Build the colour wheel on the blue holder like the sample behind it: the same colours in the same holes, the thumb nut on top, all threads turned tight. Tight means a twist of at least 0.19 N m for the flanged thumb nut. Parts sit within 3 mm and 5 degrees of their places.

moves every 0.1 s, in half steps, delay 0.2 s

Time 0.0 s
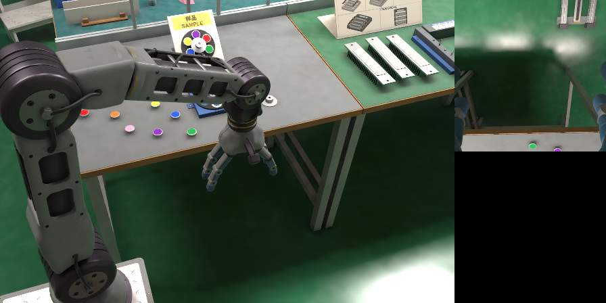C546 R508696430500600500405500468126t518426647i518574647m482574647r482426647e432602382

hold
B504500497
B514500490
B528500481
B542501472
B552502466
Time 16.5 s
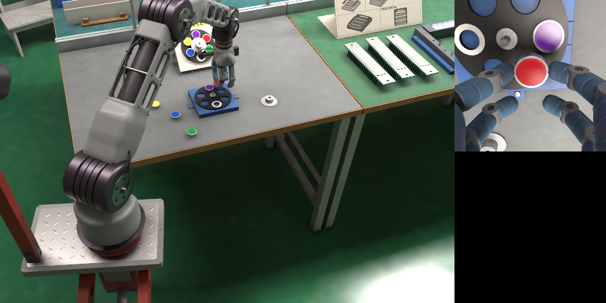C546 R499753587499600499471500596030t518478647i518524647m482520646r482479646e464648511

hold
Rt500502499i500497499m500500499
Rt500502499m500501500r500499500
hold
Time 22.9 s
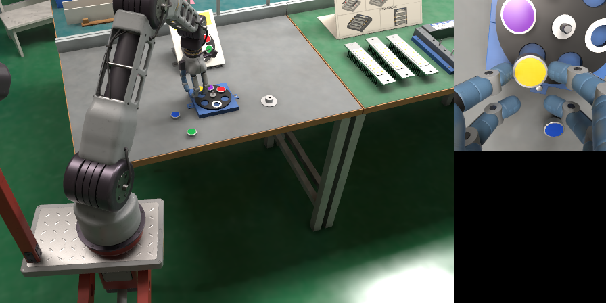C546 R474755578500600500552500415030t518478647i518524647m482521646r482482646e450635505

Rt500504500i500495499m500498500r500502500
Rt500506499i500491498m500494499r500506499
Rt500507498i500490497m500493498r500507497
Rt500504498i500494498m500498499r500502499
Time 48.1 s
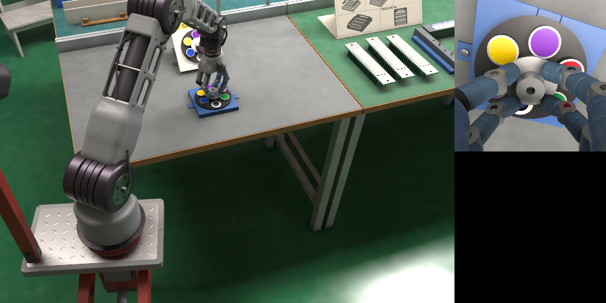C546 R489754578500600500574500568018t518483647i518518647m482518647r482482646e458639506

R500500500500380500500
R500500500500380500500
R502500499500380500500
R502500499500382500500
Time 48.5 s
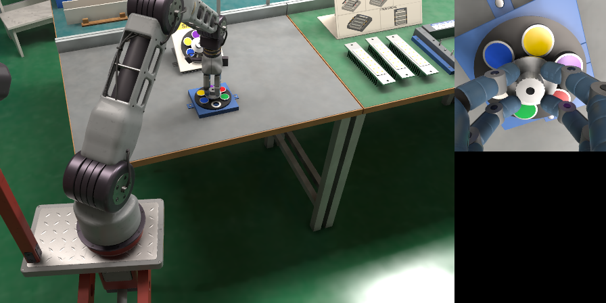C546 R489754578500600500493500600018t518483647i518518647m482518647r482482646e458638506

R500500500500382500500
R498500501500380500500
R500500500499380498500
R500500500499380498500
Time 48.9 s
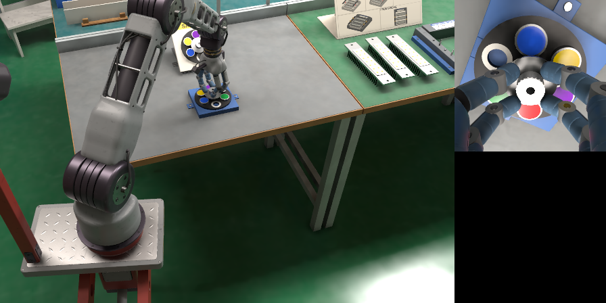C546 R489754578500600500418500557018t518483647i518518647m482518647r482482646e459638506

R500500500500380500500
R500500500500380500500t500502500i500498500m500498500r500501500
R500500500500382500500t500505500i500495500m500495500r500505500
R500500500500390500500t500505500m500495500
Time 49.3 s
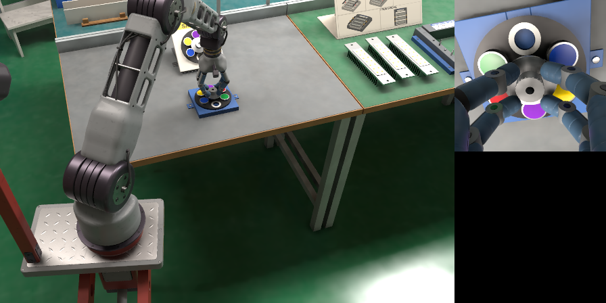C546 R489754578500600500404500471018t518483647i518518647m482518647r482482646e459638506

R500500500500430500500t500505500i500495500m500495500r500505500
R500500500500474500500t500505500i500495500m500495500r500505500
Rt500505500i500495500m500495500r500505500
Rt500506500i500495500m500495500r500505500
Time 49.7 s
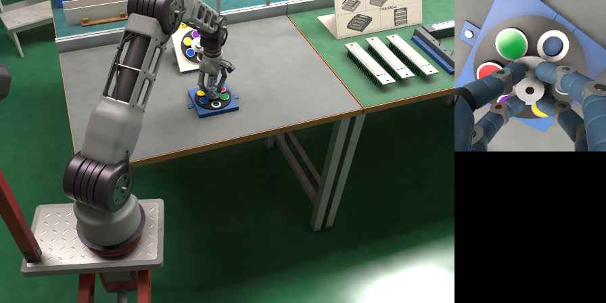C546 R489754578500600500441500419007t518489647i518512647m482512647r482487646e459639506

R500502500500510500500i500495500m500494500r500505500
R500502500500550500500t500502499i500497500m500496499r500501500
R500502500500594500500t500505497i500494497m500493496r500506497
R500502500500616500500t500511495i500486493m500486493r500513494
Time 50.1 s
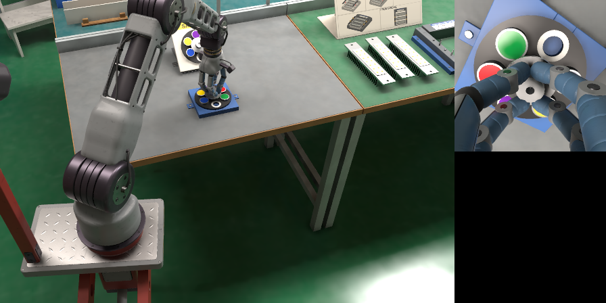C546 R489754578500600500435500424000t518493647i518508647m482508648r482492647e459639506

R500502500500620500500t500514494i500483491m500482491r500517492
R500500500500620500500t500512495i500485493m500484493r500514494
R500500500500620500500t500513494i500484492m500483492r500515493
R500500500500620500500
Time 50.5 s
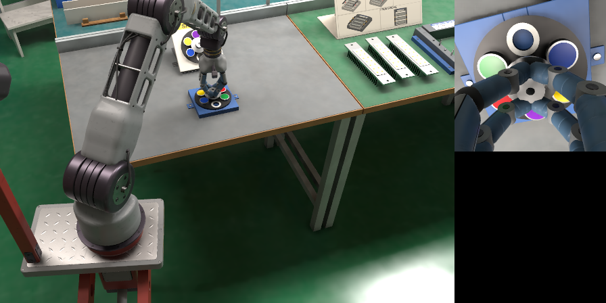C546 R489755578500600500400500498000t519495647i518506646m482506646r482495646e459639506

R500500500500620500500
R500500500500620500500
R500500500500620500500
R500500500501620502500
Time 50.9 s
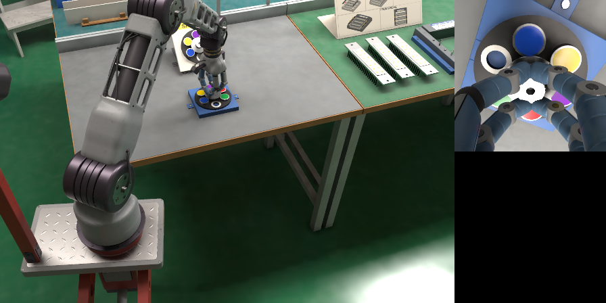C546 R489755578500600500436500577000t519495647i518506646m482506646r482495646e459639506

R500500500501620502500
R500500500500620500500
R500500500500620500500
R500500500500620500500
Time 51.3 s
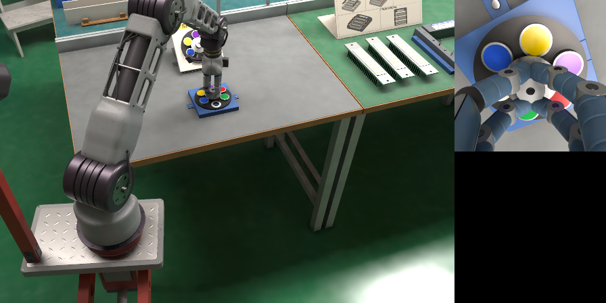C546 R489755578500600500521500598000t519495647i518506646m482506646r482495646e459639506

R500500500500620500500
R500500500500620500500
R500500500500620500500
R500500500500620500500
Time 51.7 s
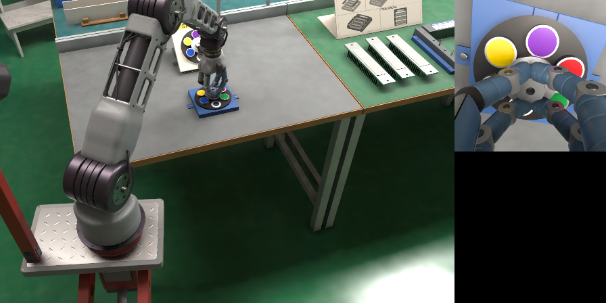C546 R489755578500600500589500545000t519495647i518506646m482506646r482495646e459639506

R500500500500620500500
R500500500500620500500
R500500500500620500500
R500500500500620500500
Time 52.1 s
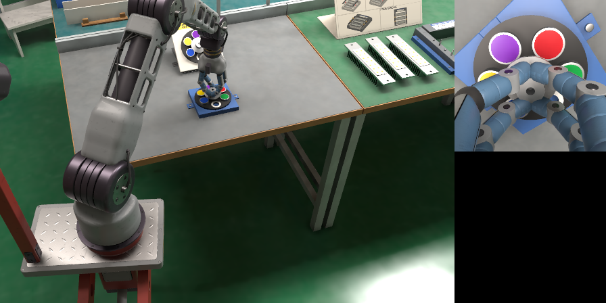C546 R489755578500600500591500458000t519495647i518506646m482506646r482495646e459639506

R500500500500620500500t499508496i500488495m500487494r500511495
R500500500500618500500t499502499i500496499m500496499r500503499
R500498500500610500500t500497500i500502500m500502500r500497501
R500498500500570500500t500494500i500506500m500505500r500493501
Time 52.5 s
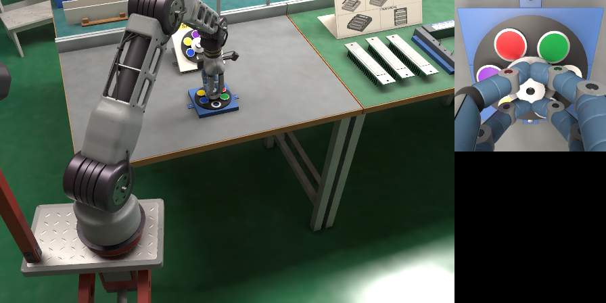C546 R489755578500600500524500403000t519495647i518506646m482506646r482495646e459639506

R500500500500526500500t500492499i500510500m500508499r500489500
Rt499489499i500514500m500511499r500486500
Rt500493500i500513500m500508500r500487500
Rt500497500i500505500m500504500r500496500
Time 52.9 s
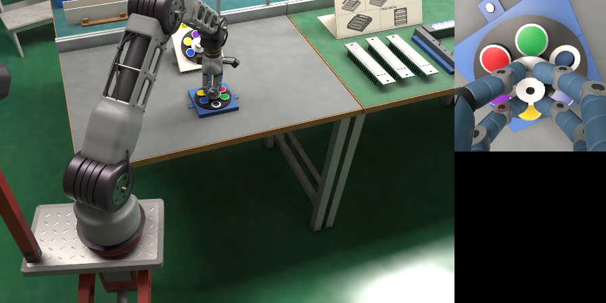C546 R489755578500600501482500402009t519487646i518512646m482512646r482488646e459639506

R500500500500492500500i500499500r500501500
R500500500499450498500
R500500500499406498500
R500500500500386500500
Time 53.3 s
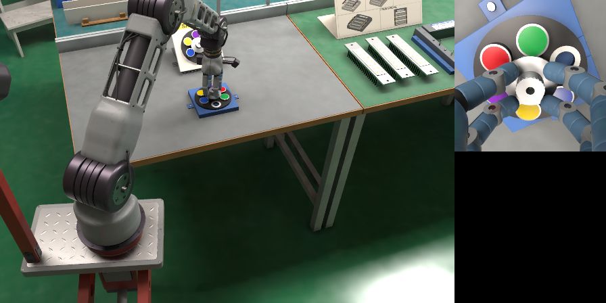C546 R489755578500600500489500401021t519482646i518519646m482518646r482481646e459639506

R500500500500380500500
R500500500500380500500
R500500500500380500500
R500500500500380500500
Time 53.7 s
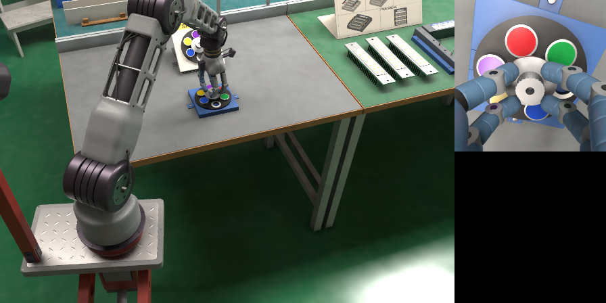C546 R489755578500600500567500426019t519482646i518518646m482518646r482482646e459639506

R500500500500380500500
R500500500500382500500
R500500500500382500500
R500500500500380500500
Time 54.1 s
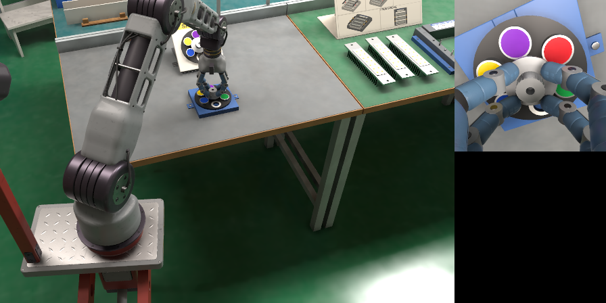C546 R489755578500600500600500507019t519482646i518518646m482518646r482482646e459639506

R500500500500380500500
R500500500500380500500
R500500500500380500500
R500500500500380500500
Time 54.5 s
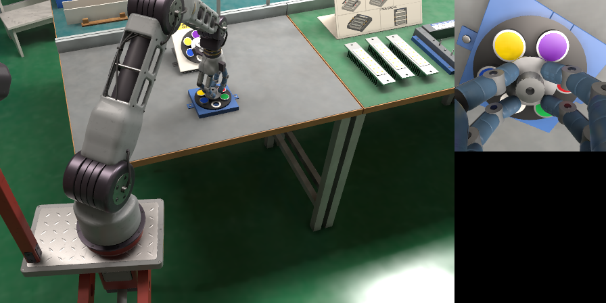C546 R489755578500600501557500582019t519482646i518518646m482518646r482482646e459639506

R500500500499382498500
R500500500499382498500
R500500500500380500500
R500500500498380501500
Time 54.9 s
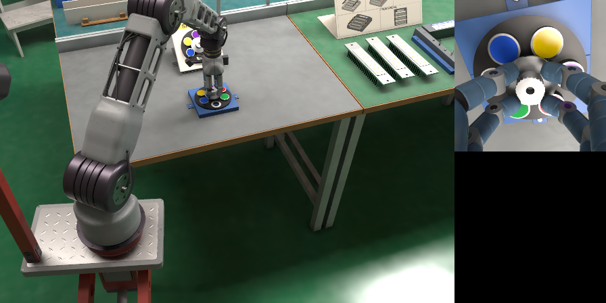C546 R489755578500600500472500596019t519482646i518518646m482518646r482482646e459639506

R500500500500380500500
R500500500500380500500
R500500500500380500500
R500500500500382500500
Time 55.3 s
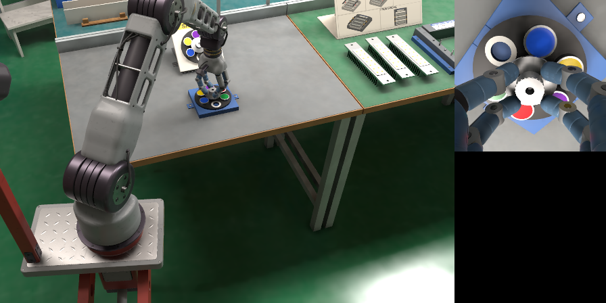C546 R489755578500600500407500537019t519482646i518518646m482518646r482482646e459639506

R500500500500382500500t500501500r500501500
R500500500500380500500t500504500i500496500m500496500r500504500
R500500500500388500500
R500500500500430500500t500504500r500504500
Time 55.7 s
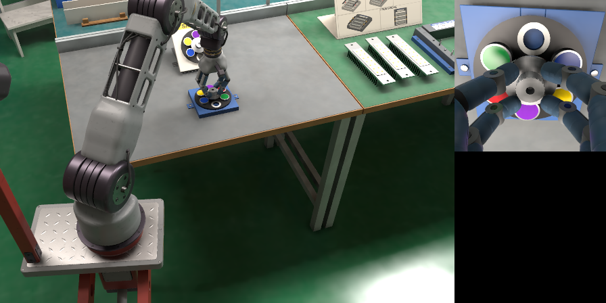C546 R489755578500600500413500451019t519483646i518518646m482518646r482483646e459639506

R500500500t500504500i500496500m500496500r500504500
R500500500500496500500t500504500i500496500r500504500
Rt500504500m500496500r500504500
Rt500504500i500496500m500496500r500504500
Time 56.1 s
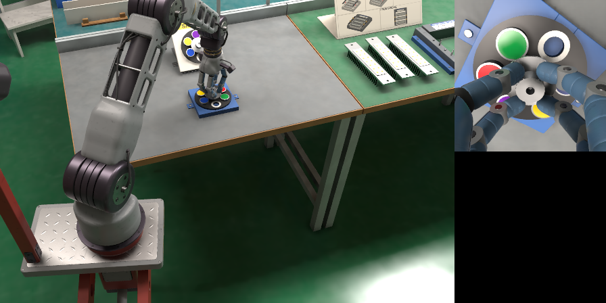C546 R489755578500600500441500420009t519488646i518513646m482513646r482487646e459639506

Rt500504500i500496500m500496500r500504500
R500500500500508500500t500504500i500496500m500496500r500504500
R500500500500550500500t500504500i500496500m500496500r500505500
R500502500500596500500i500495500m500496500
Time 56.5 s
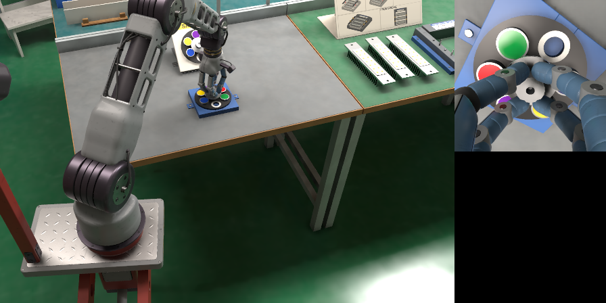C546 R489754578500600500440500420000t519493647i518509646m482509646r482491647e459639506

R500502500500616500500t500503499i500496499m500496499r500503499
R499502498500618500500t500508496i500491495m500490495r500509495
R500502500500620500500t500512493i500485492m500484491r500514492
R500502500500620500500t500513494i500484492m500483492r500515492
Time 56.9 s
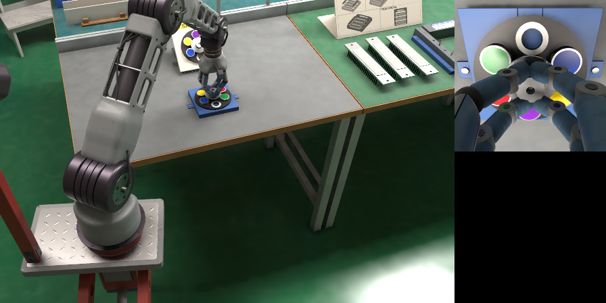C546 R489754578500600500403500476000t519493647i518507647m482508647r482494647e459639506

R500502500500620500500m500484492r500515492
R500500500500620500500
R500500500500620500500
R500500500500620500500
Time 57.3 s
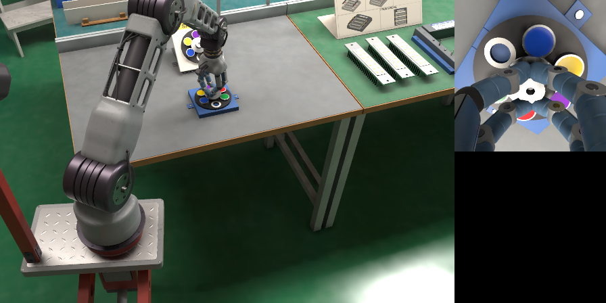C546 R489755578500600500421500561000t519495647i518506646m482507646r482496646e459639506

R500502500500620500500
R500502500500620500500
R500500500500620500500
R500500500500620500500
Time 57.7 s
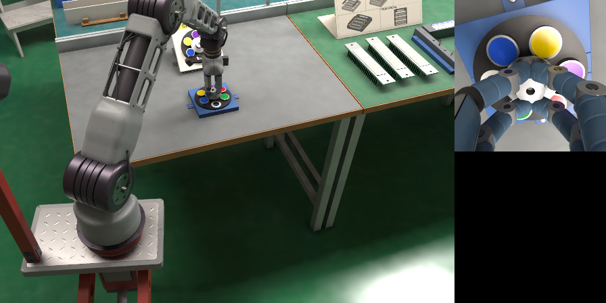C546 R489755578500600500499500600000t519495647i518506646m482507646r482496646e459639506

R500502500500620500500
R500502500500620500500
R500500500500620500500
R500500500500620500500
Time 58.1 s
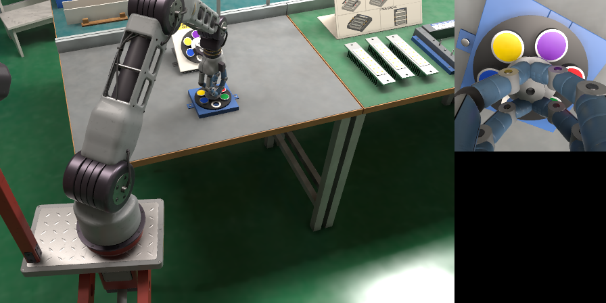C546 R489755578500600500577500563000t519495647i518506646m482507646r482496646e459639506

R500500500500620500500
R500502500500620500500
R500502500500620500500
R500500500500620500500
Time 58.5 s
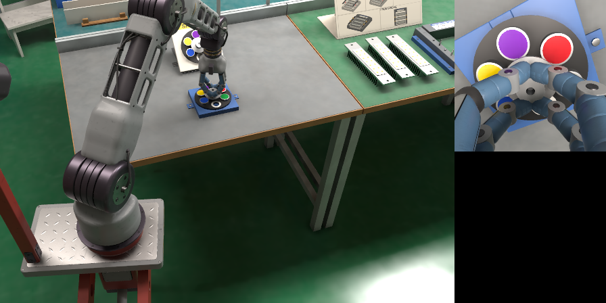C546 R489755578500600500598500479000t519495647i518506646m482507646r482496646e459639506

R500500500499620498500
R500500500499620498500t499511494
R500500500500620500500t499506496i500491495m500490495r500508495
R500498500500612500500t499496499i500502499m500501499r500496499
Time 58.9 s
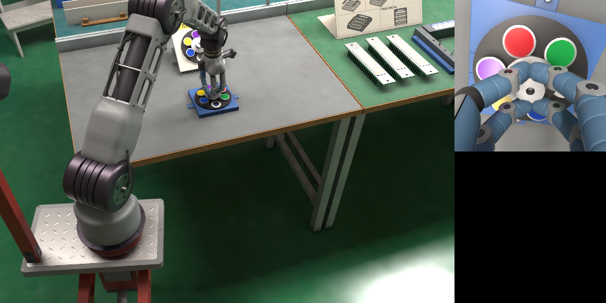C546 R489755578500600500544500410000t519495647i518506646m482507646r482496646e459639506

R500498500500570500500t499489500i500510501m500509501r500488501
Rt499490500i500511501m500510500r500488501
R500500500500504500500t500492501i500512502m500510501r500488502
Rm500505500r500494501
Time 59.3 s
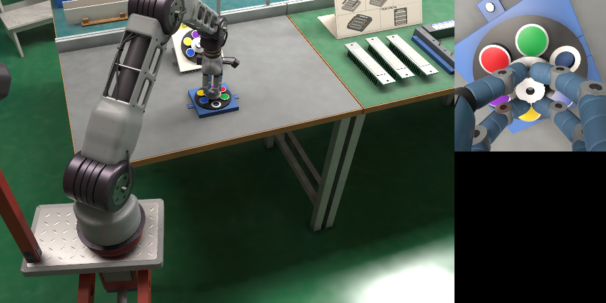C546 R489755578500600500482500402006t518488646i518510646m482511646r482490645e459639506

R500500500i500502500r500498500
R500500500500492500500r500501500
R500500500500450500500
R500500500500406500500m500499500
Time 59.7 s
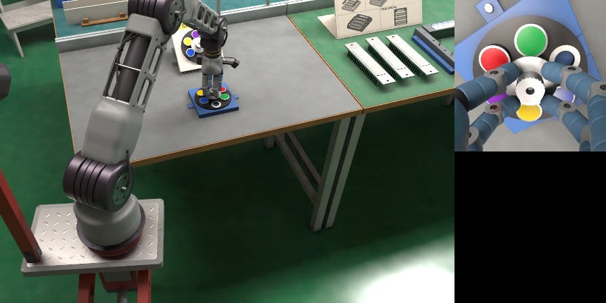C546 R489755578500600500482500402019t518483647i518518647m482518646r482482647e459639506

R500500500500384500500
R500500500500380500500
R500500500500380500500
R500500500500380500500
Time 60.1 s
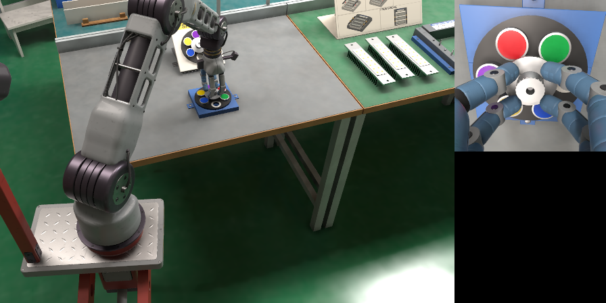C546 R489755578500600500549500413019t519482647i518518647m482517646r482483647e459639506

R500500500500380500500
R500500500500380500500
R500500500500382500500
R500500500500382500500
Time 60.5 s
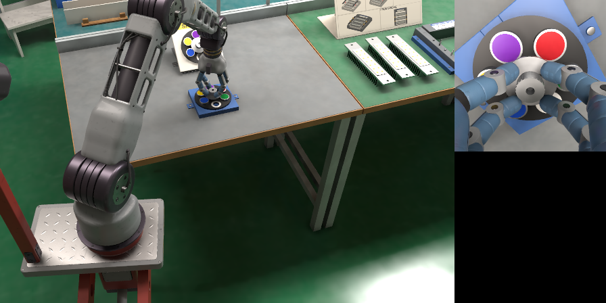C546 R489755578500600500599500484019t519482647i518518647m482517646r482483647e459639506

R500500500500380500500
R500500500500380500500
R500500500500380500500
R500500500498380501500
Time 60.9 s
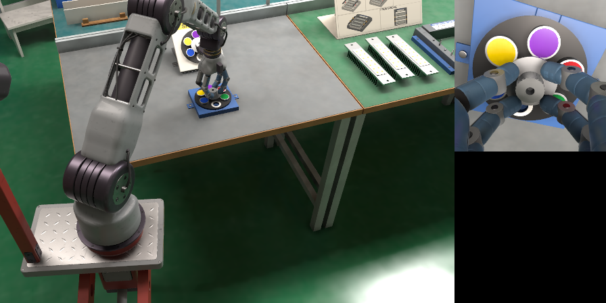C546 R489755578500600500574500567019t519482647i518518647m482517646r482483647e459639506

R500500500498380501500
R500500500500380500500
R500500500500380500500
R500500500500382500500
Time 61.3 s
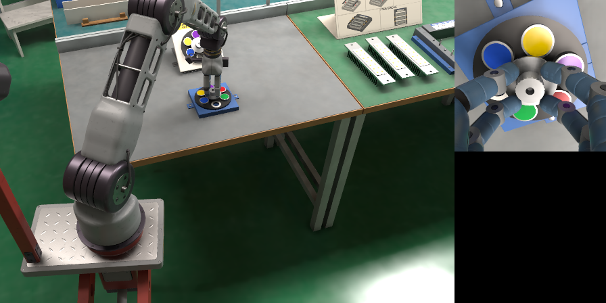C546 R489755578500600500494500600019t519482647i518518647m482517646r482483647e459639506

R500500500500382500500
R500500500500380500500
R500500500500380500500
R500500500500380500500
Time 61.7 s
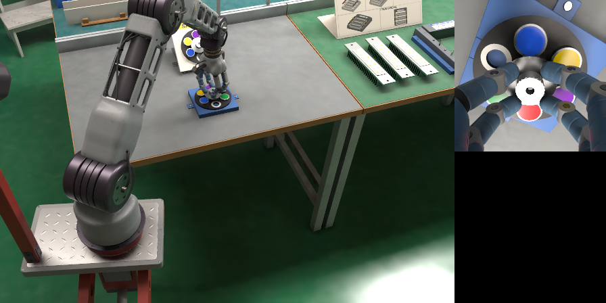C546 R489755578500600500418500558019t519482647i518518647m482517646r482483647e459639506

R500500500500380500500
R500500500500380500500t500503500i500498500m500499500r500502500
R500500500500380500500t500506499i500495500m500496500r500505500
R500500500500390500500
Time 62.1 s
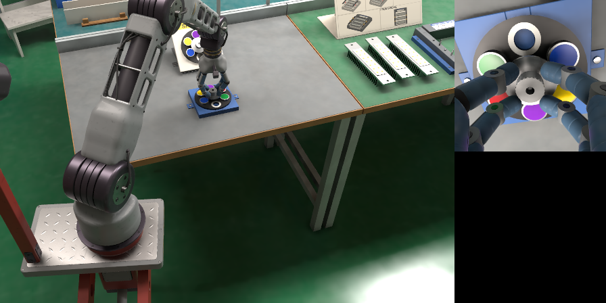C546 R489755578500600500404500472019t519483647i518518647m482517646r482483647e459639506

R500500500500430500500t500505500i500495500m500496500r500505500
Rt500504500i500495500m500496500r500505500
Rt500504500i500495500m500496500r500505500
Rt500505500i500495500m500496500r500505500
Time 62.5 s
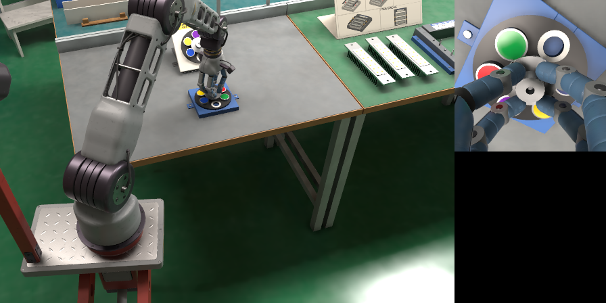C546 R489755578500600500441500420007t519489646i518513647m482513646r482488647e459639506

R500500500500508500500t500505500i500495500m500496500r500505500
R500502500500550500500i500495500m500495500r500505500
R500502500500594500500m500495500
R499502498500616500500t500504498i500495498m500496498r500504498
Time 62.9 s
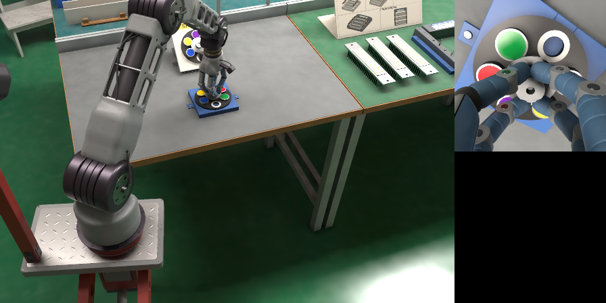C546 R489755578500600500435500424000t519493647i518508647m482509647r482493647e459639506

R499502498500620500500t500509496i500489495m500490495r500510495
R500502500500620500500t500513494i500484492m500484492r500516492
R500502500500620500500t500513494i500483491m500483492r500517492
R500502500500620500500r500516492
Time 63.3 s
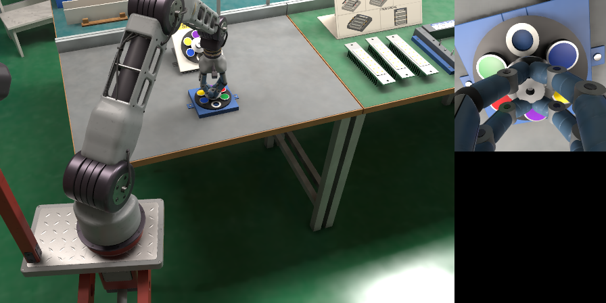C546 R489755578500600500400500499000t519494647i518506647m482508646r482495646e459639506

R500502500500620500500
R500502500500620500500t499513494
R500500500500620500500
R500500500500620500500
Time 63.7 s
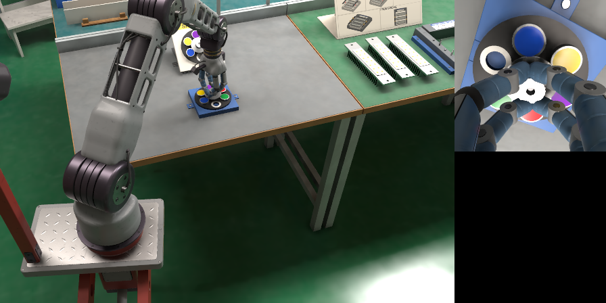C546 R489755578500600500437500577000t519494647i518505647m482507646r482496646e459639506

R500502500500620500500
R500502500500620500500
R500500500500620500500
R500502500500620500500
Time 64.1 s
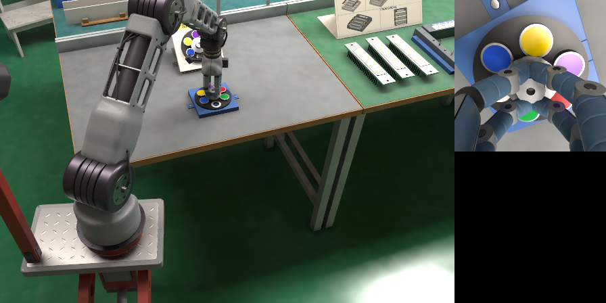C546 R489755578500600500521500598000t519495647i518505647m482507646r482496646e459639506

R500502500502620499500
R500500500502620499500
R500500500500620500500
R500502500500620500500
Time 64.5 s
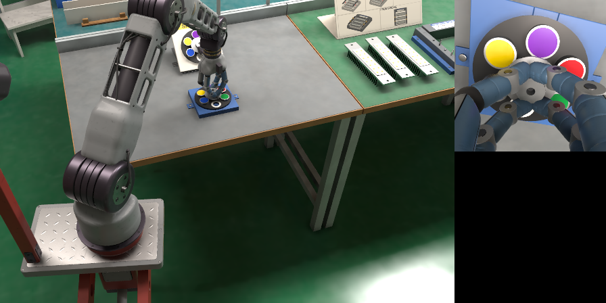C546 R489755578500600500590500544000t519494647i518505647m482507646r482496646e459639506

R500502500500620500500
R500500500500620500500
R502502499500620500500
R502502499500620500500
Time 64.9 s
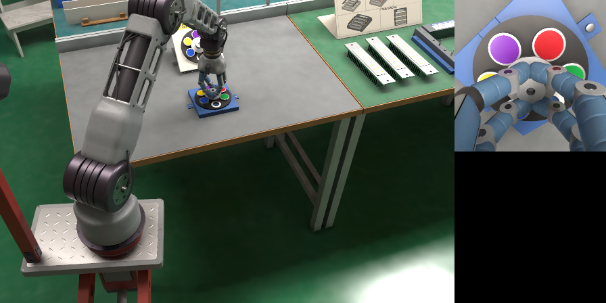C546 R489755578500600500591500458000t519494647i518505647m482507646r482496646e459639506

R500500500500620500500t500509495i500487494m500488494r500511494
R500500500500620500500t500503498i500496498m500496498r500503498
R500500500500610500500t500498500i500502500m500502500r500497500
R500498500500570500500t499496500i500505500m500505500r500494500
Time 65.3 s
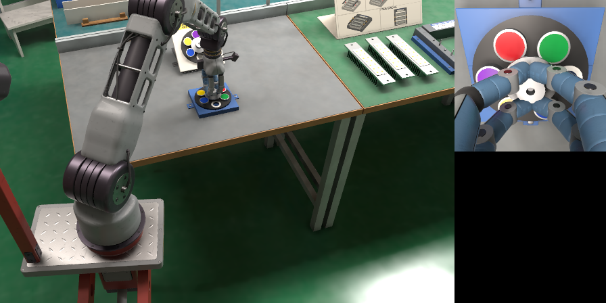C546 R489755578500600500523500403000t519494647i518505647m482507646r482496646e459639506

Rt499493500i500508500m500508500r500490500
R500500500500504500500t500490499i500513500m500511500r500486500
Ri500512500m500507500r500486500
Rt500496500i500508500m500503500r500493500
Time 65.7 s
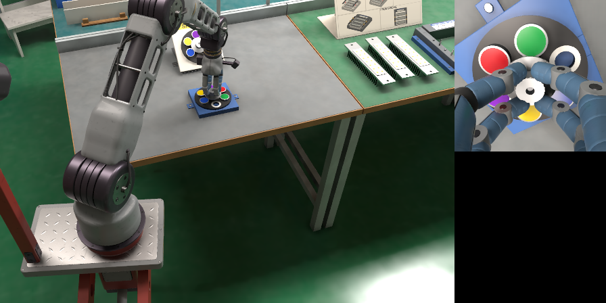C546 R489755578500600500481500402006t518488647i518510646m482513646r482489646e459639506

R500500500500492500500i500501500r500499500
R500500500500450500500m500499500r500503500
R500500500500406500500i500498500r500503501
R500498500500386500500
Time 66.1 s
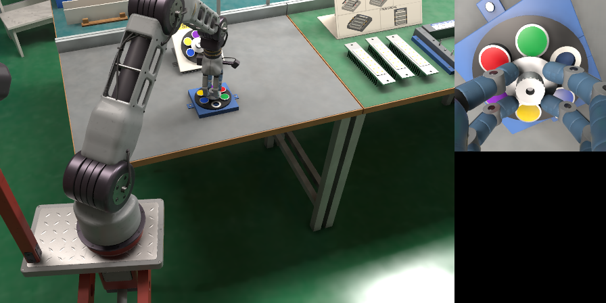C546 R489755578500600500488500401021t518482647i518519646m482518646r482480646e459639506

R500498500500382500500i500499500
R500500500500380500500
R500500500500380500500
R500500500500382500500
